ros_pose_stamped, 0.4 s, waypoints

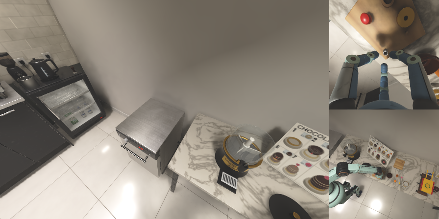R 334 -505 65, -1 1 -100, 34 -94 -1, 30, tips 0 -23 147, 20 11 147, -20 12 147. Base. Camera 44 253 744, 63 38 -68, 52 -86 0
pose: {position: {x: 0.3335, y: -0.5055, z: 0.0646}, orientation: {x: -0.985, y: -0.173, z: 0.003, w: 0.003}}
gripper: {position: 0.0298}
thumb: {thumb_x: 0.0000, thumb_y: -0.0231, thumb_z: 0.1465}
index: {index_x: 0.0198, index_y: 0.0112, index_z: 0.1468}
middle: {middle_x: -0.0197, middle_y: 0.0115, middle_z: 0.1468}
base: {forward: 0.0000, left: 0.0000, turn_left: 0.000}

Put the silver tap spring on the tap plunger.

pose: {position: {x: 0.3374, y: -0.5077, z: 0.0380}, orientation: {x: -0.985, y: -0.173, z: 0.003, w: 0.003}}
gripper: {position: 0.0299}
thumb: {thumb_x: 0.0000, thumb_y: -0.0227, thumb_z: 0.1465}
index: {index_x: 0.0195, index_y: 0.0110, index_z: 0.1468}
middle: {middle_x: -0.0196, middle_y: 0.0119, middle_z: 0.1468}
base: {forward: 0.0000, left: 0.0002, turn_left: 0.000}
